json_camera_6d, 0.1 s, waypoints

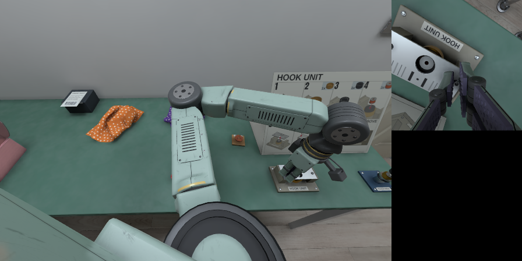R 310 144 506, 0 65 76, -85 40 -34, 7. Base. Head 22 50. Camera 1324, 0 -64 -77
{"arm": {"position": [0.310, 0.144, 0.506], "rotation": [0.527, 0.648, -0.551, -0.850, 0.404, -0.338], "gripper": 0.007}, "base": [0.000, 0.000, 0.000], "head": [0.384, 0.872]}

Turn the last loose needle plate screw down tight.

{"arm": {"position": [0.306, 0.143, 0.505], "rotation": [0.049, 0.767, -0.640, -0.999, 0.039, -0.029], "gripper": 0.000}, "base": [0.000, -0.001, 0.000], "head": [0.369, 0.869]}
